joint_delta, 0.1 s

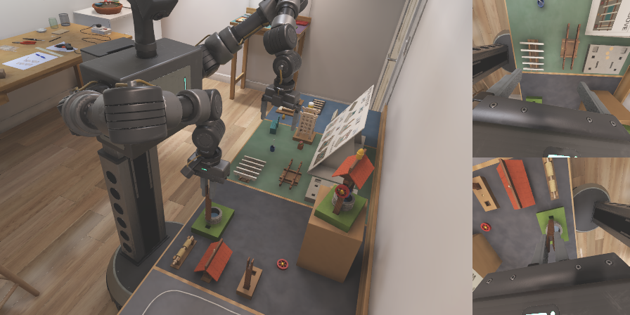R joints 117 19 -108 131 -67 14 100, 394 -131 171, 0 0 -100, -98 -18 0, 13. L joints 138 33 -124 128 -62 28 -90, 419 240 254, 0 0 -100, 100 0 0, 110. Torso joints 742. Base. Camera 809 -685 823, -41 69 -60, 83 55 6

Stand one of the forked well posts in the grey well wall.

R470493486501500463500494 L500500500499500500500500 B500500500
